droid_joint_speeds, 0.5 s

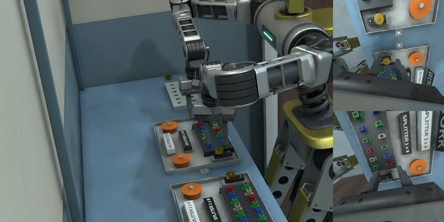R joints 90 43 -104 132 -100 80 0, 302 -129 74, 0 0 -100, 100 0 0, 47. L joints 100 33 -110 130 -93 74 165, 298 91 90, 0 0 -100, 93 -36 0, 37. Torso joints 440. Base. Camera 579 1427 897, -10 -88 -46, -98 16 -10

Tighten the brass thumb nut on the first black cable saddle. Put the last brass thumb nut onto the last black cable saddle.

[0.04, 1.07, -0.03, -0.03, 0.02, -0.01, -1.10, 0.57, -0.12, -0.18, -0.04, -0.06, -0.13, -0.04, 0.16, 0.66, 0.000, 0.000, 0.000, 0.000]
